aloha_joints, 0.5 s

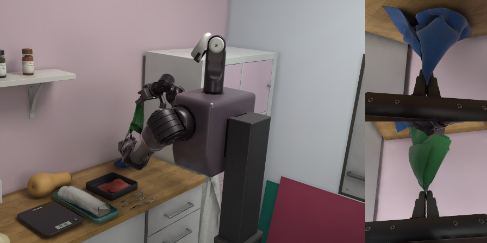R joints 31 -4 1 119 -33 -96 32, 609 -180 1254, 81 0 -58, 1 100 0, 2. L joints 47 -14 -49 36 -8 -9 27, 708 -217 984, 69 -63 -37, 67 74 0, 3. Torso joints 832. Base. Camera -739 1156 1708, 60 -75 -27, -77 -64 6
[0.827, -0.246, -0.853, 0.633, -0.134, -0.163, 0.465, 0.02, 0.542, -0.064, 0.011, 2.070, -0.584, -1.675, 0.551, 0.02, 0.832, 0.000, 0.000, 0.000]

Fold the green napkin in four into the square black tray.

[0.828, -0.248, -0.853, 0.625, -0.135, -0.160, 0.465, 0.03, 0.457, -0.063, -0.006, 2.201, -0.633, -1.676, 0.608, 0.03, 0.832, 0.000, 0.000, 0.001]
